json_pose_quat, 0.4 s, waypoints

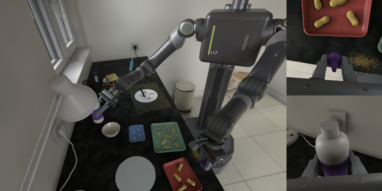R 645 -561 140, 85 -36 -38, -39 -92 -1, 52. L 657 -7 50, 6 -3 -100, -76 -65 -2, 28. Camera 1056 -58 632, -73 -38 -57, -43 90 -5
{"right": {"position": [0.645, -0.561, 0.140], "rotation": [0.108, 0.815, -0.168, 0.544], "gripper": 0.052}, "left": {"position": [0.657, -0.007, 0.050], "rotation": [0.003, 0.908, -0.418, 0.034], "gripper": 0.028}}

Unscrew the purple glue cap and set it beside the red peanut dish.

{"right": {"position": [0.636, -0.654, 0.119], "rotation": [0.169, 0.792, -0.260, 0.526], "gripper": 0.047}, "left": {"position": [0.658, -0.006, 0.029], "rotation": [0.004, 0.908, -0.417, 0.035], "gripper": 0.000}}
